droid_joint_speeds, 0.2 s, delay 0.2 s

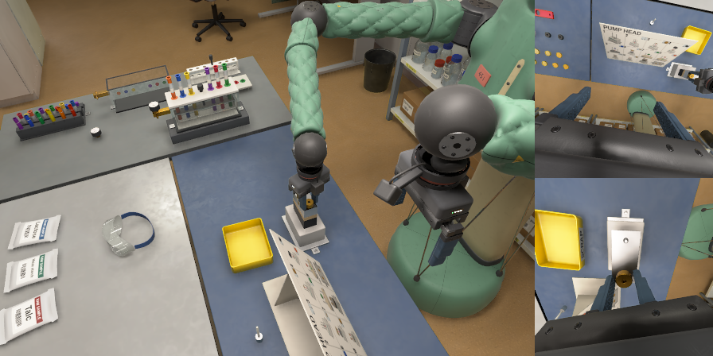R joints 98 16 -104 93 96 -77 146, 766 115 980, 0 0 -100, -94 -34 0, 33. L joints 142 60 -124 93 114 -101 28, 729 503 1353, 0 0 -100, 0 -100 0, 110. Torso joints 689. Camera 1017 800 1863, -13 -67 -73, -96 26 -6

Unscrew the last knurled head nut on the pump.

[0.00, 0.00, 0.00, 0.00, 0.01, -0.01, 0.01, 0.70, 0.00, 0.00, 0.00, 0.00, 0.00, 0.00, 0.00, 0.00, 0.000]
